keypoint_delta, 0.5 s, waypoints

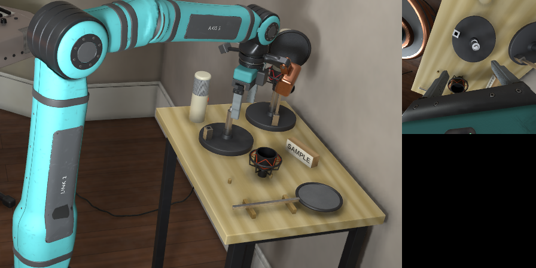R 212 808 1517, 0 100 0, 42 0 91, 98. Camera 944, 6 51 86, 99 -12 0

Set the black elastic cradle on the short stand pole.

R521507465609500503392500495
